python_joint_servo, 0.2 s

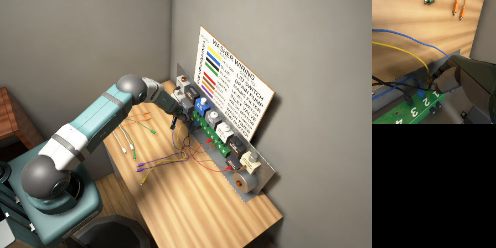R joints -13 75 73 -3 -96, 730 116 72, 62 -47 -62, 9 84 -54, 0, tips 14 37 124, 16 58 125, 7 45 63. Torso joints 860. Base. Camera 110 -425 1134, 44 40 -80, 73 -68 7
arm.servo_j([-0.222, 1.312, 1.275, -0.050, -1.672])
arm.gripper.move(0.000)
arm.move_thumb(0.014, 0.037, 0.124)
arm.move_index(0.016, 0.058, 0.125)
arm.move_middle(0.007, 0.045, 0.063)
torso.move(0.860)
base.move(0.000, 0.000, 0.000)

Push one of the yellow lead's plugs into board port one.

arm.servo_j([-0.220, 1.321, 1.252, -0.039, -1.672])
arm.gripper.move(0.001)
arm.move_thumb(0.018, 0.063, 0.113)
arm.move_index(0.021, 0.034, 0.114)
